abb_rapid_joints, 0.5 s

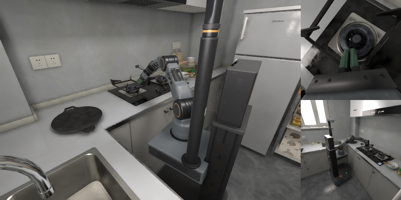R joints 35 44 67 46 63 88, 630 -251 97, 54 41 -74, 61 -80 0, 4. Torso joints 369. Base. Camera -211 661 512, 55 -71 -44, -79 -61 -1
MoveAbsJ [34.9,44.3,66.6,46.0,62.8,88.2], vmax, fine, tool0;
g_MoveTo 3.9;
Set_torso [368.6];
Set_base [0.0,0.0,0.0];

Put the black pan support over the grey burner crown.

MoveAbsJ [38.7,48.5,66.4,48.6,62.4,82.3], vmax, fine, tool0;
g_MoveTo 0.4;
